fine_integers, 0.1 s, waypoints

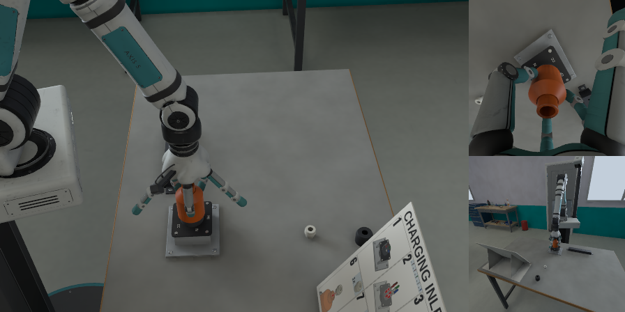R 379 -83 113, 0 0 -100, 20 98 0, 60, tips 0 -38 147, 113 -37 129, 22 31 147, -22 31 147, -111 -36 131. Base. Camera 262 -932 1035, 18 70 -69, 96 -28 -3
37949,-8250,11302,-3133,-31249,-9,5991,0,-3790,14658,11308,-3694,12884,2226,3056,14688,-2247,3085,14674,-11109,-3603,13087,0,0,0

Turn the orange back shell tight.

37943,-8275,11352,-2072,-31399,52,4214,0,-3480,14656,11318,-3701,12917,2015,2726,14686,-1952,2691,14673,-11330,-3678,12862,15,-94,0
